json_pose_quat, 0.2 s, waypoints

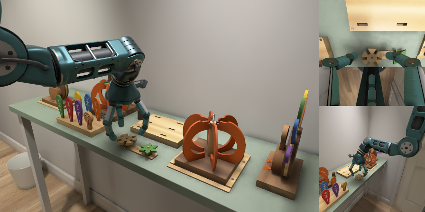R 395 47 60, 0 0 -100, -39 -92 0, 77, tips 0 -47 153, 40 23 153, -40 23 153. Base. Camera 18 -446 381, 68 63 -37, 68 -73 -1
{"arm": {"position": [0.395, 0.047, 0.060], "rotation": [0.001, 0.980, -0.201, 0.000], "gripper": 0.077, "thumb": [0.000, -0.047, 0.153], "index": [0.040, 0.023, 0.153], "middle": [-0.040, 0.023, 0.153]}, "base": [0.000, 0.000, 0.000]}

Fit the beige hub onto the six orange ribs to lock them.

{"arm": {"position": [0.397, 0.047, 0.043], "index": [0.041, 0.023, 0.153], "middle": [-0.041, 0.023, 0.153]}}
